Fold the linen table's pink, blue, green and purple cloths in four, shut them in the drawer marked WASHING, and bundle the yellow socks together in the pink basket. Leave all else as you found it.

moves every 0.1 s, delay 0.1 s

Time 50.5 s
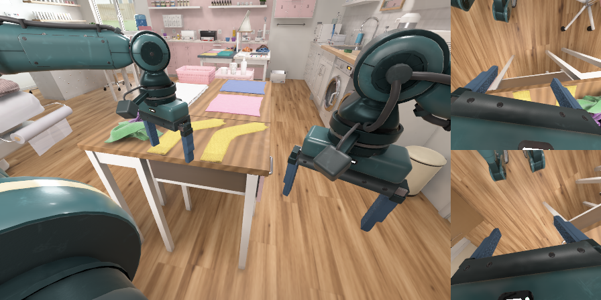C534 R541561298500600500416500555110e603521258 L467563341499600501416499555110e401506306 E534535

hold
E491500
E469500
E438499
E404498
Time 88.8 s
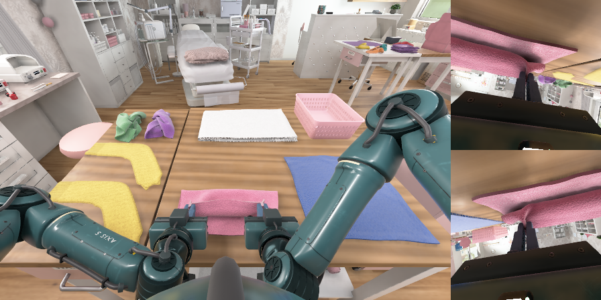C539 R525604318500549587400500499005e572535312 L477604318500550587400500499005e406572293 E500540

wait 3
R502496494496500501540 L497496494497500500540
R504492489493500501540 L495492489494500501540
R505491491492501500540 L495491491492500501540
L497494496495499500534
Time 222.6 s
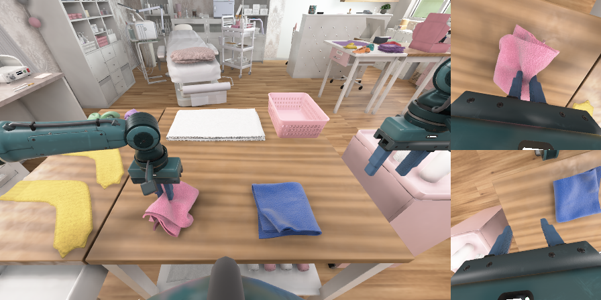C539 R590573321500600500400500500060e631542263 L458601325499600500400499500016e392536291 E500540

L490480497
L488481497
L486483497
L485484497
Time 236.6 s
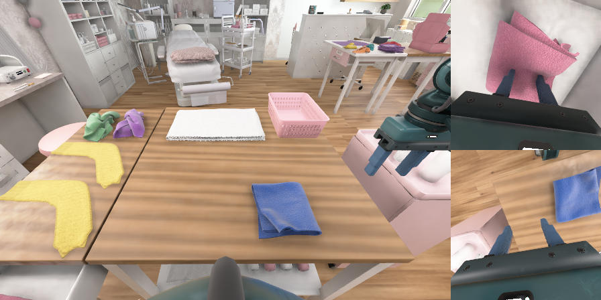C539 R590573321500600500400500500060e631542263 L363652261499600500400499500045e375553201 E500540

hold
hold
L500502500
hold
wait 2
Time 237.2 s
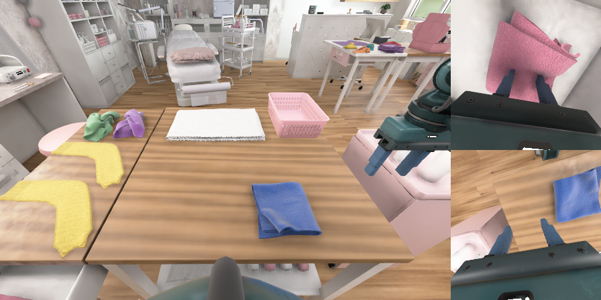C539 R589573321500600500400500500060e631542263 L363653261500600500400500499045e375553202 E500540

L498502500500500500540
L493502500500500500540
L490502500500500500540
L489501500500500500540
L490501500
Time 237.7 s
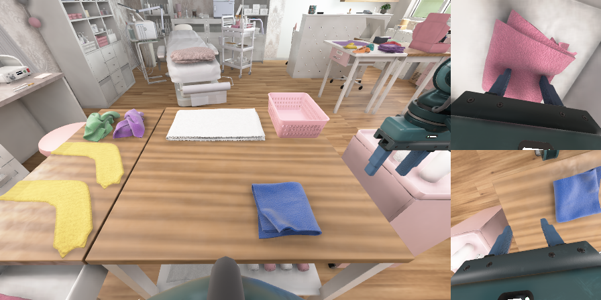C539 R590573321500600500400500500060e631542263 L360653261500600500400500499069e375553203 E500540

L491501500
L493502500
hold
L499501500
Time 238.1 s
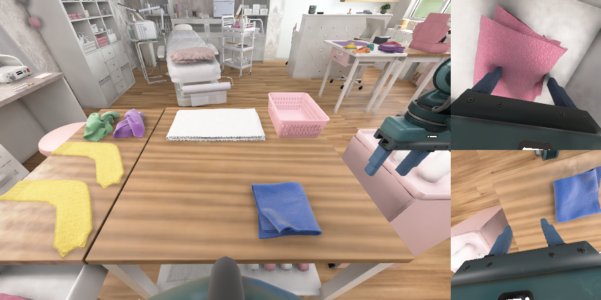C539 R590573321500600500400500500060e631542263 L357654261500600500400500499095e374553204 E500540

hold
hold
hold
L500492500
L500482500501500500500
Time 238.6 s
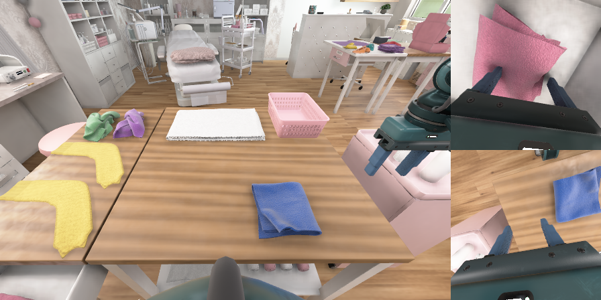C539 R590573321500600500400500500060e631542263 L357653261500600500400500499095e375552203 E500540

L500472499
L500466499e507495484
L503464499
L507464498
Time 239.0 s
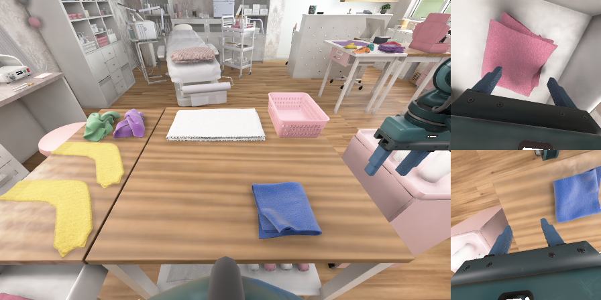C539 R590572321500600500400500500060e631542263 L357641261500600501400500499095e378549196 E500540

L513465497
L517467497e509495485
L520469496e510497485
L522472495e510497486
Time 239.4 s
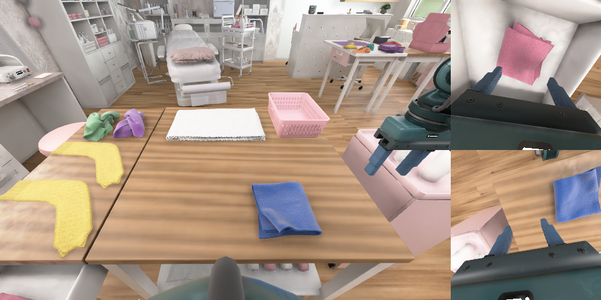C539 R590572321500600500400500500060e631542263 L363626260500600501400500499095e382546189 E500540

L519479496
L513486498
L507493499
hold
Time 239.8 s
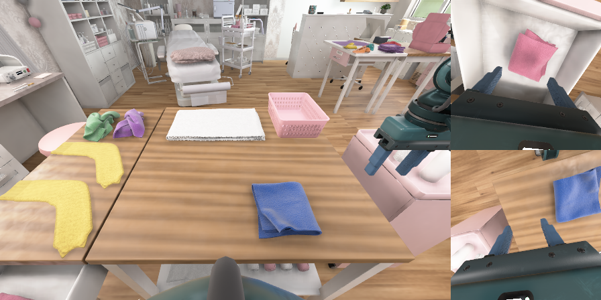C539 R589572321500600500400500500060e631542263 L369618258500600501400500499095e384545186 E500540

hold
hold
R501500500 L501489502499501500460
R502500500 L501476505499501500460
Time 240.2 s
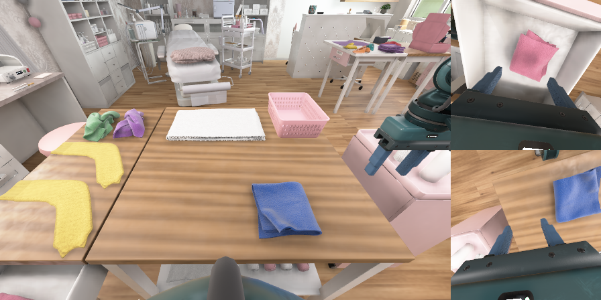C539 R590572321500600500400500500060e631542263 L370616258500600500400500499094e384544186 E500540

R504500500 L500464511499500500460e495498506
R506500500 L501459518500500500468e491501513
R506500500 L506464529
R507500500 L511474538
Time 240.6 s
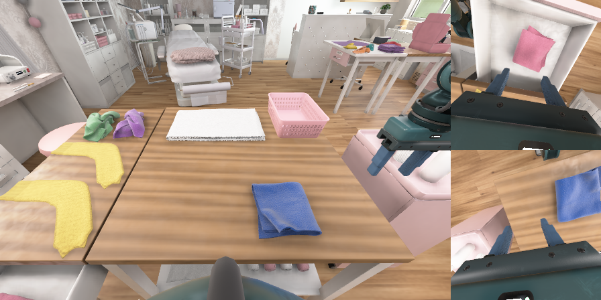C539 R592572321500600500400500500060e632542262 L371600266500600500400500499057e380544191 E500540

R506500500 L516483544499500499500
R506500500 L521488545
R505500500 L525492543e482497546
R505500500 L527494542e486498547
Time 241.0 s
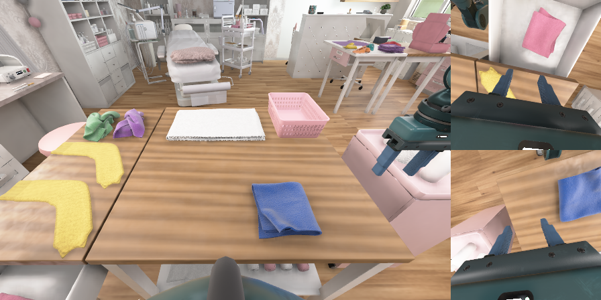C539 R594572321500600500400500500060e632541260 L379594285500600499400500499052e371541211 E500540

R505500500 L529495541
R506500500 L533497540
R506501500 L537499535
R506500500 L540500532
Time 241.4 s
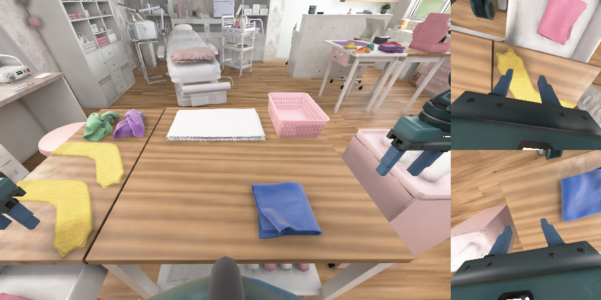C539 R597573321500600500400500500060e633541259 L392593302500600499400500499052e367539232 E500540

R506500500 L542500529
R506500500 L543500527
R505500500 L545500524500501499500
R505500500 L546500522
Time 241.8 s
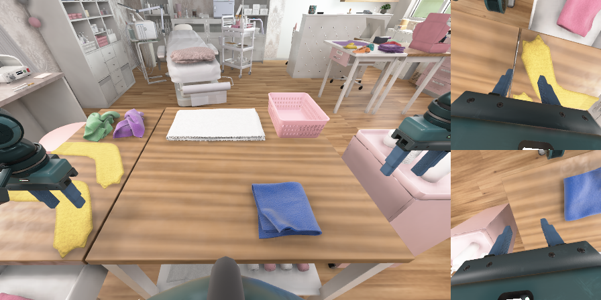C539 R599573321500600500400500500060e633541258 L411593314500600499400500500052e369537252 E500540

R505500500 L546500520e515494544
R506500500 L547500518e518493544
R506500500 L548500515500500500500e521494543
R505499500 L549500512
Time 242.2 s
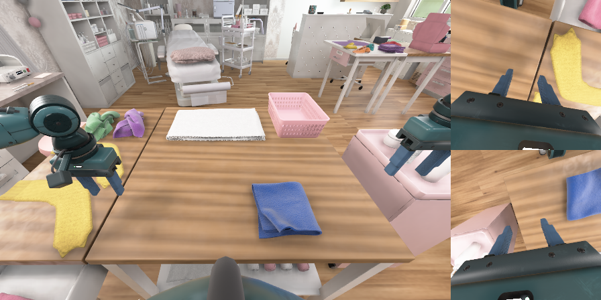C539 R601572321500600500400500500060e633541257 L431593322500600499400500500052e376535271 E500540

R505500500 L550500509
R506500500 L551500506
R506500499 L552500503502500499500
R506500499 L551500501503500499500e531495531
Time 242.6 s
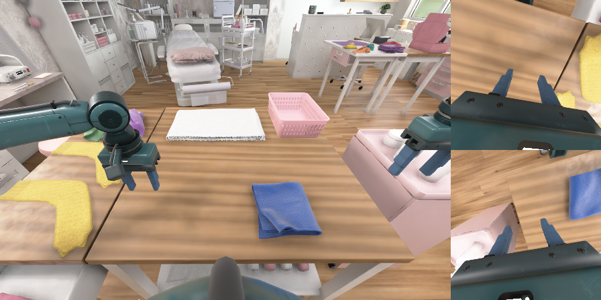C539 R604572321500600500400500500060e634541256 L453593325500600501400500500052e388534287 E500540

R506500500 L550500500503500499500
R506500500 L551501501503500500500
R505500500 L551502501503500500500
R505500500 L551501500504500500500
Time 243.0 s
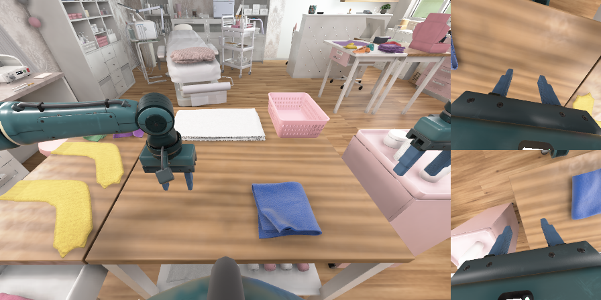C539 R606572321500600500400500500060e634540255 L475593326499600505400499500052e403533300 E500540

R505500500 L551501500504500499500
R506500500 L551502500503500499500e545499519
R506500500 L550502500503500499500e547498516
R506500500 L550502500504500500500e548500513
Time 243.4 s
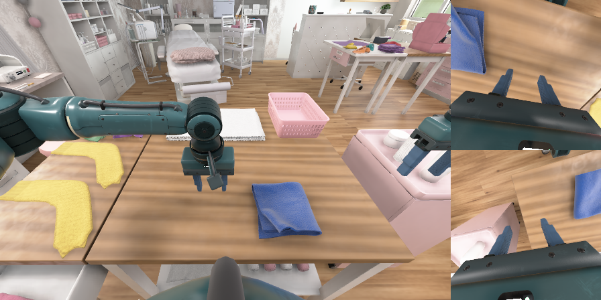C539 R608573321500600500400500500060e634540254 L496594326500599510400500500052e423533309 E500540

R506500500 L551503499504500500500e547500509
R506501500 L551503499503500499500
R505500500 L551502499503500499500
R505499500 L551503500
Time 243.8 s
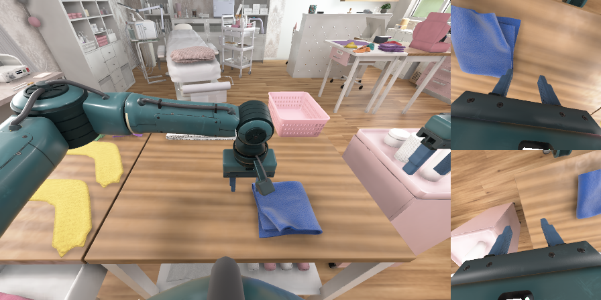C539 R611572321500600500400500500060e634540254 L518594327500599516400500499052e444533312 E500540

R506500499 L550507499
R506500500 L550510499
R505500500e501496497 L550513498e550508489
R505500500 L547514498e549508486
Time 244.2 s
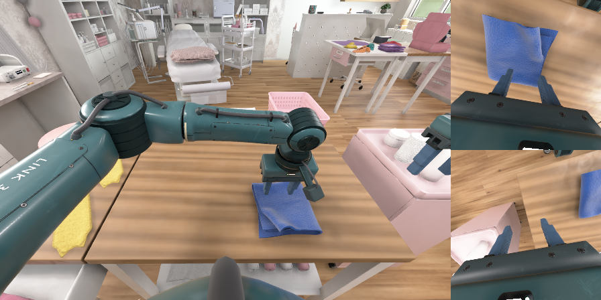C539 R613572321500600500400500500060e635540253 L540598326500599516400500499052e466537309 E500540

R505500500 L537512498
L526509499
R501500500 L513505500
hold
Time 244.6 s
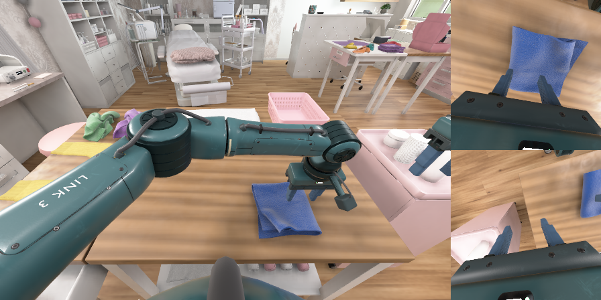C539 R614572321500600500400500500060e635540252 L552602326500599516400500500052e478540304 E500540

hold
hold
hold
L499503501
L499507501
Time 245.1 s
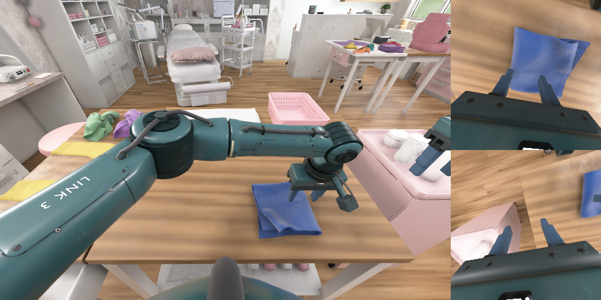C539 R615572321500600500400500500060e635540252 L552603326500599517400500500052e478540305 E500540

L498510501
L498512502
L498513502
L498513501
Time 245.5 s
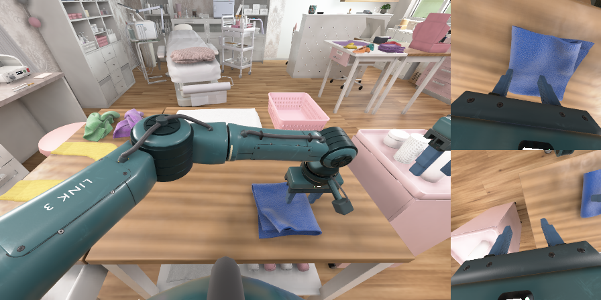C539 R615572321500600500400500500060e635540252 L551607327500599517400500500052e477543305 E500540

L497513501501499501500
L497512501
L499509501500500500500
L499507501
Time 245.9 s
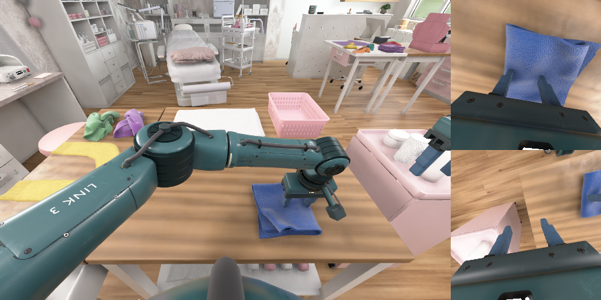C539 R615572321500600500400500500060e635540252 L550612327499598518400499499052e477546304 E500540

hold
hold
hold
L500502501
hold
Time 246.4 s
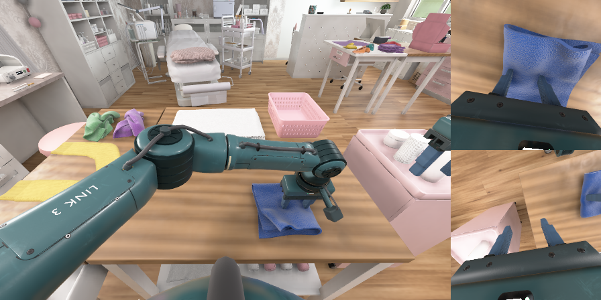C539 R615572321500600500400500500060e635540252 L550614327500599517400500499052e477546304 E500540

L499502500
L499503500
hold
L500503501
hold
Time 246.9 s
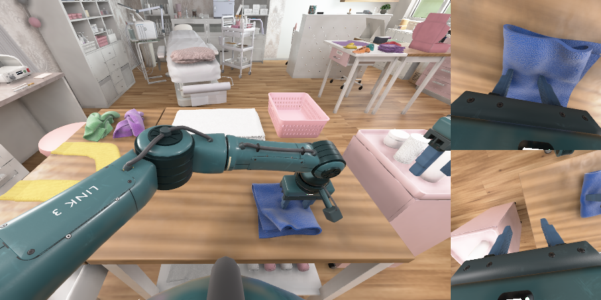C539 R615572321500600500400500500060e635540252 L550614327500599517400500499052e477546304 E500540

hold
L499503501
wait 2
L499503501500500500490
L499503501500500500490
L500503501500500501490
L500503500500500501490
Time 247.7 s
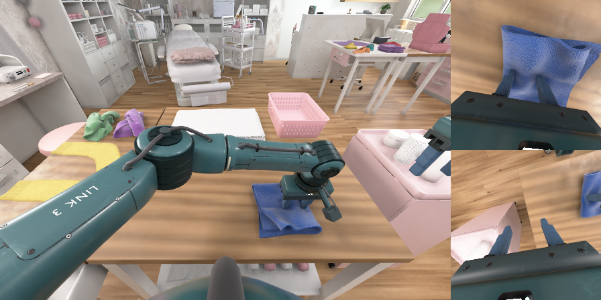C539 R615572321500600500400500500060e635540252 L550614328500599517400500499043e477547304 E500540

L500503500501500500490
L500504500500500500490
L500504500500500500500
L500503500
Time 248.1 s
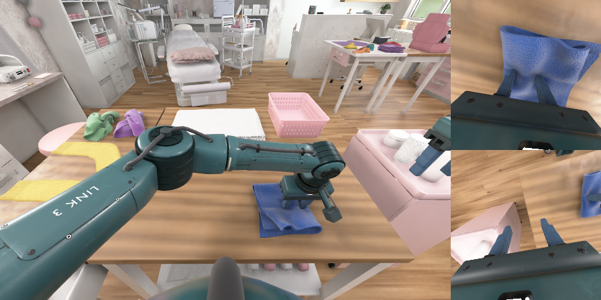C539 R615572321500600500400500500060e635540252 L550614328500598517400500499042e478547304 E500540

L500503500500500500490
L500504500500500500490
L500504500500500500490
L500504500500500500490
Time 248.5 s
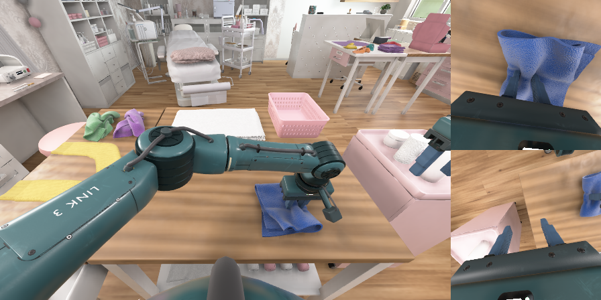C539 R615572321500600500400500500060e635540252 L550614328500598518400500499023e477547304 E500540

L500503500500500500490
L500504500500500500490
L500504500499500500491
L500504500499500500492
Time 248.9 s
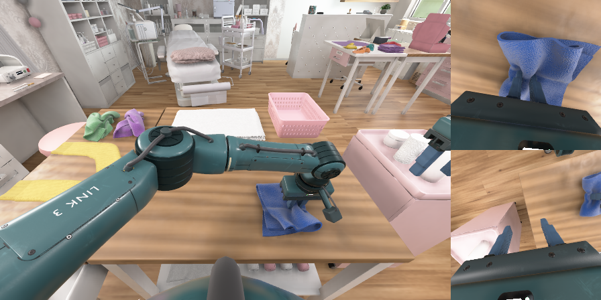C539 R615572321500600500400500500060e635540252 L550614328500598518400500499016e477547304 E500540

L500504500500500500492
L500504500500500500492
hold
L500503500
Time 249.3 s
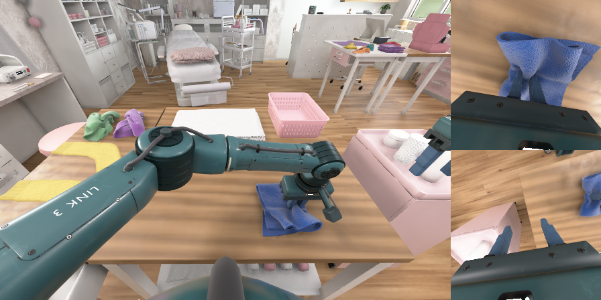C539 R615572321500600500400500500060e635540252 L550614328500598517400500499015e477547304 E500540

hold
L500504500
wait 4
L498497500
L496488500
L493479499
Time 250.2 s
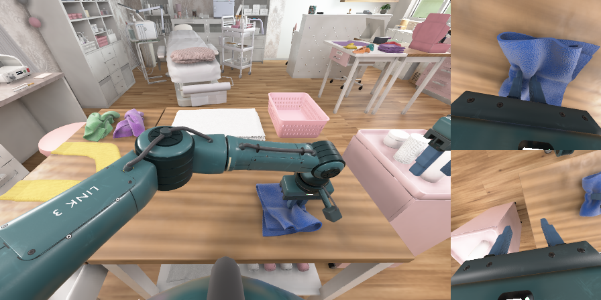C539 R615572321500600500400500500060e635540252 L549613328500598517400500499015e476546305 E500540

L490472499
L487470499500501501500
L485470499
Re501500500 L483472500e481482507
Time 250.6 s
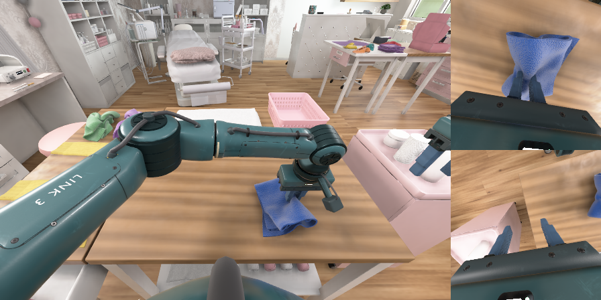C539 R615572321500600500400500500060e635540252 L545601327500598517400500500015e470539308 E500540

L480474500500500500500e479481506
Re500500500 L479476500
L478477500
L475479500
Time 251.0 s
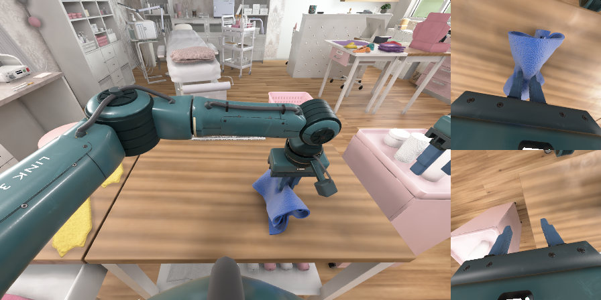C539 R615572321500600500400500500060e635539252 L536590327500598518400500500015e460531310 E500540

L473482499
L472484499
L471487499
L469491499498500500500
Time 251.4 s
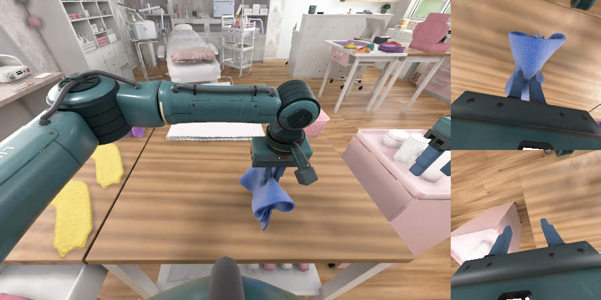C539 R615572321500600500400500500060e635540252 L525583326500598517400500499015e448528311 E500540

L468494499497500500500
L468495499496500501500
L468496499496500501500
L468497499496500500500
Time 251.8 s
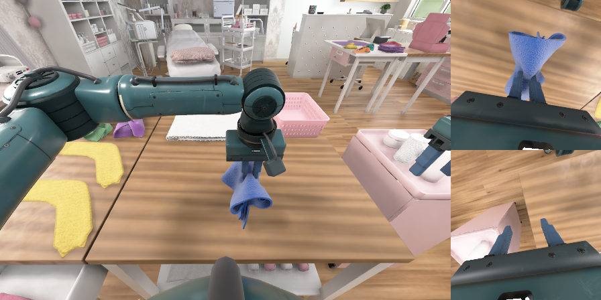C539 R615572321500600500400500500060e635540252 L511580326500599513400500499015e435528311 E500540

L467497498496500500500
L467497498496500500500
L468497498496500500500e470498492
L468498498496500501500
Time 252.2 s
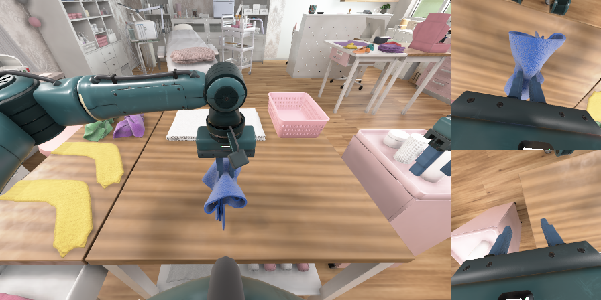C539 R615572321500600500400500500060e635540252 L497579325500600507400500499015e421529308 E500540

L468498498497500501500
L468499498497500500500
L469499498497500500500
L475499499497500500500
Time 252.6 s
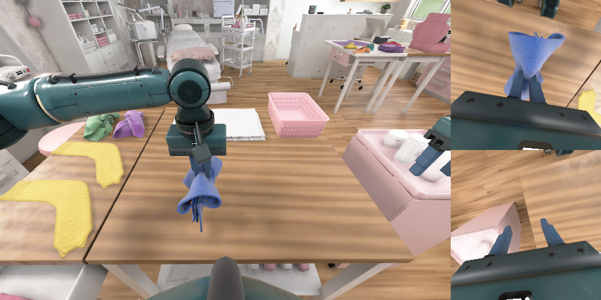C539 R615573321500600500400500500060e635540252 L483578324500600503400500499015e409530303 E500540

L483499499
L491500499
hold
hold
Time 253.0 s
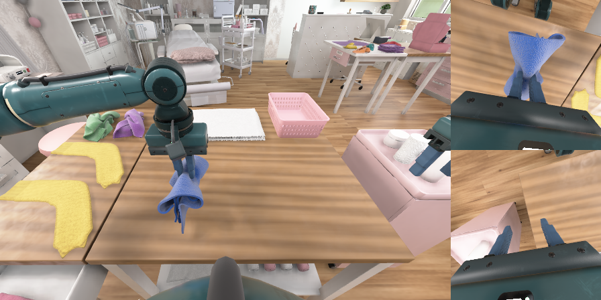C539 R615573321500600500400500500060e635540252 L477578323500600500400500499015e405531301 E500540

hold
hold
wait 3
L500500497499496500500
L500500493499492500500
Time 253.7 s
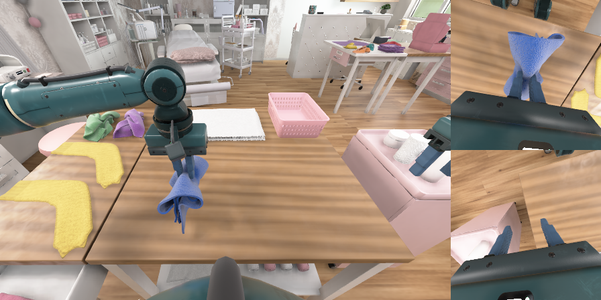C539 R615573321500600500400500500060e635540252 L477578323500600500400500499015e405531301 E500540

L500499489500488500500
L500499488500484501500
L500500488499482501500
L500500489499482500500
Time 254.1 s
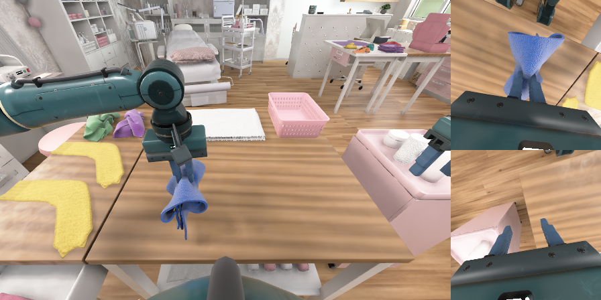C539 R615572321500600500400500500060e635540252 L477578318499600500402499479014e405530301 E500540

L500500490500482500500
L500500491500482500500
L500500493499483500500e498495498
L500500494499483500500
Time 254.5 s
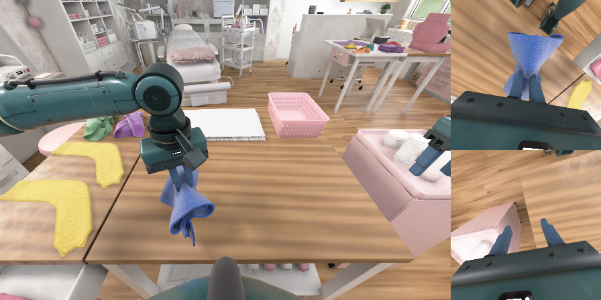C539 R615573321500600500400500500060e635540252 L477578314500600500411500455014e404529300 E500540

L500500494500482500500
L500500495500482500500
L500500496500482501500
L500500497500482501500
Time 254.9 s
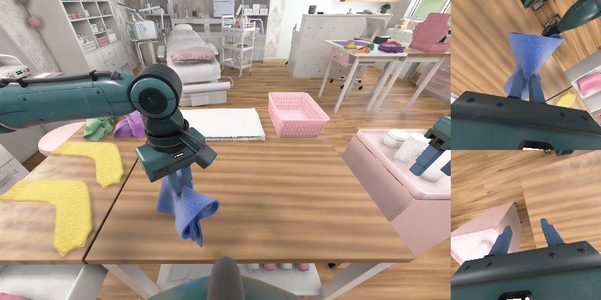C539 R615572321500600500400500500060e635540252 L477578312500600500425500434014e403528300 E500540

L500500497500483500500
L500500498499483500500
L500500498499482500500
L500500499500482500500
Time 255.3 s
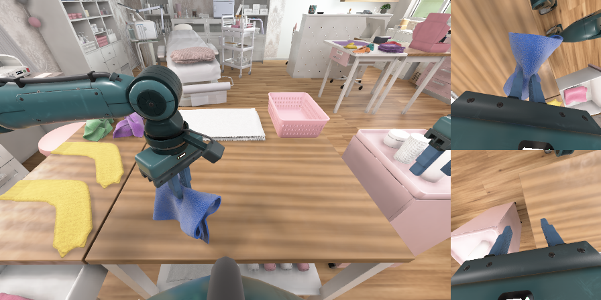C539 R615572321500600500400500500060e635540252 L477578311500600499444499417014e403527299 E500540

L500500499500482500500
L500500500500482500500
L500501500500483501500
L500502500500483501500
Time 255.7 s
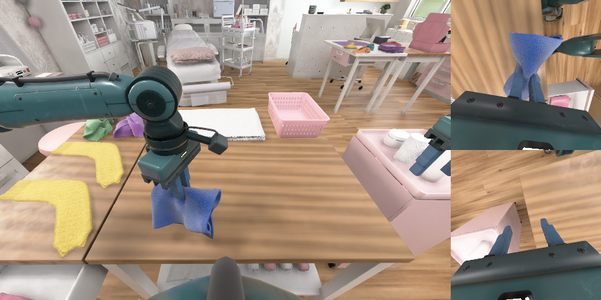C539 R615572321500600500400500500060e635540252 L477578311500600500467500406014e403527299 E500540

L502507502500484500500
L503513506500487500500
L504519509500491500500
L505523511500493500500
